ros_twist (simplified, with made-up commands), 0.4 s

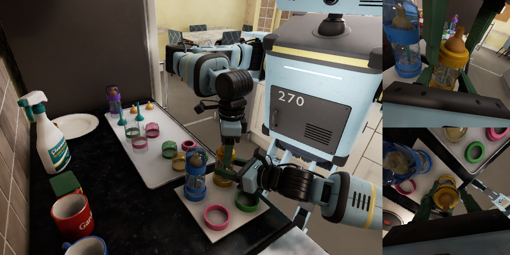R 437 -79 118, 0 0 -100, -75 -66 0, 66. L 437 -80 66, 8 -96 -26, -100 -9 1, 55. Base. Camera 881 215 516, -61 -60 -52, -71 71 1

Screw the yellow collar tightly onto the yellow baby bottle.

right_twist: {linear: {x: 0.000, y: 0.000, z: 0.000}, angular: {x: 0.00, y: 0.00, z: 0.00}}
right_gripper: {position: 0.050}
left_twist: {linear: {x: 0.000, y: 0.000, z: 0.000}, angular: {x: 0.00, y: 0.00, z: 0.00}}
left_gripper: {position: 0.050}
cmd_vel: {linear: {x: 0.000, y: 0.000}, angular: {z: 0.000}}
